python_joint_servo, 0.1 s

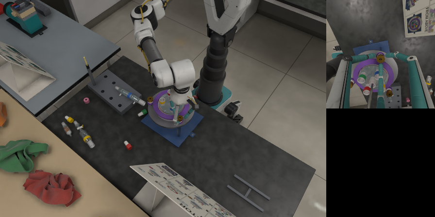R joints 87 -8 -81 59 -100 95 -80, 526 219 180, 0 0 -100, 83 -56 0, 34, tips 0 -24 200, 21 12 199, -19 12 199. Torso joints 333. Base. Camera 971 630 1130, -37 -43 -82, -74 67 -2
arm.servo_j([1.516, -0.136, -1.420, 1.033, -1.748, 1.662, -1.395])
arm.gripper.move(0.034)
arm.move_thumb(0.000, -0.024, 0.200)
arm.move_index(0.021, 0.012, 0.199)
arm.move_middle(-0.019, 0.012, 0.199)
torso.move(0.333)
base.move(0.000, 0.000, 0.000)

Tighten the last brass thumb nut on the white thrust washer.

arm.servo_j([1.516, -0.134, -1.420, 1.036, -1.749, 1.660, -1.392])
arm.gripper.move(0.025)
arm.move_thumb(0.000, -0.018, 0.200)
arm.move_index(0.017, 0.010, 0.199)
arm.move_middle(-0.015, 0.009, 0.200)
